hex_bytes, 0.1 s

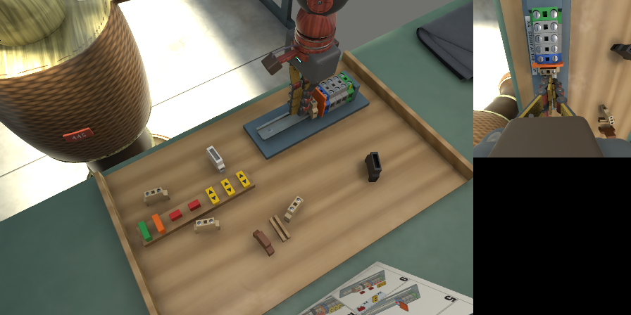R 107 571 447, 0 100 1, 50 1 -86, 0. Camera 644, -4 87 50, 100 5 0

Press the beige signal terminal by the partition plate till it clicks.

8287FB7FA800800800FF9
